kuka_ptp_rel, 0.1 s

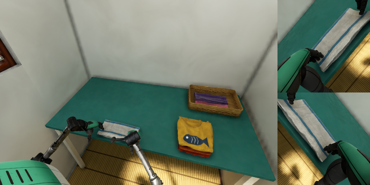R joints 73 37 -38 110 52 -94 26, 584 -132 849, -5 -3 -100, 93 36 -6, 96, tips 15 -12 123, 21 104 125, 4 106 126, -13 107 122, -29 105 102. L joints 66 27 -29 112 40 -103 26, 580 125 853, -5 1 -100, -96 26 5, 96, tips 15 12 123, 21 -105 124, 4 -106 125, -13 -107 122, -28 -104 102. Torso joints 106. Base. Camera 146 -350 1651, 74 26 -62, 31 -95 -4

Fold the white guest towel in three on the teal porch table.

R: PTP_REL {A1 0.50, A2 -0.21, A3 0.09, A4 -0.11, A5 0.20, A6 -0.48, A7 0.05}
R: GRIP(95.8)
L: PTP_REL {A1 0.51, A2 -0.15, A3 0.11, A4 -0.06, A5 0.22, A6 -0.50, A7 0.04}
